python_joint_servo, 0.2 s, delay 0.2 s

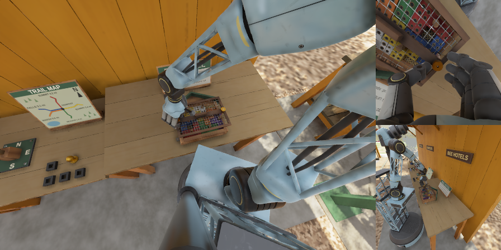R joints -27 11 35 132 -6 39 -97, 275 389 149, -4 2 -100, -96 29 5, 35, tips 0 -30 176, 30 29 178, 0 29 178, -30 28 178. Torso joints 452. Base. Camera -4 224 760, 39 14 -91, 34 -94 0
arm.servo_j([-0.465, 0.196, 0.619, 2.301, -0.102, 0.688, -1.691])
arm.gripper.move(0.035)
arm.move_thumb(0.000, -0.030, 0.176)
arm.move_index(0.030, 0.029, 0.178)
arm.move_middle(0.000, 0.029, 0.178)
arm.move_ring(-0.030, 0.028, 0.178)
torso.move(0.452)
base.move(0.000, 0.000, 0.000)

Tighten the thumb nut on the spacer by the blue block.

arm.servo_j([-0.366, 0.241, 0.753, 2.284, -0.207, 0.729, -2.327])
arm.gripper.move(0.027)
arm.move_thumb(0.000, -0.026, 0.176)
arm.move_index(0.030, 0.025, 0.178)
arm.move_middle(0.000, 0.025, 0.178)
arm.move_ring(-0.030, 0.024, 0.178)
